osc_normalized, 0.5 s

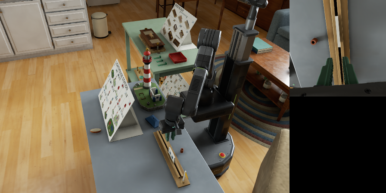R 466 375 852, 0 -3 -100, 100 -1 0, 18. Base. Camera 814 1058 1739, -24 -74 -63, -95 31 -1

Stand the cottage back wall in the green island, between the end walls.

[0.035, 0.275, -0.108, 0.032, 0.006, 0.000, 0.68, 0.000, 0.000, 0.000]
